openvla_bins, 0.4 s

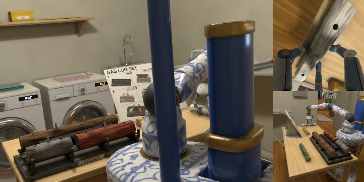R 353 102 1490, 9 98 20, -84 18 -51, 61, tips 0 -39 147, 33 19 147, -33 19 147. Base. Camera 452, -9 -98 -20

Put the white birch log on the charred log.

128 126 128 128 128 128 69 128 136 127 120 123 126 136 123 126 128 128 128
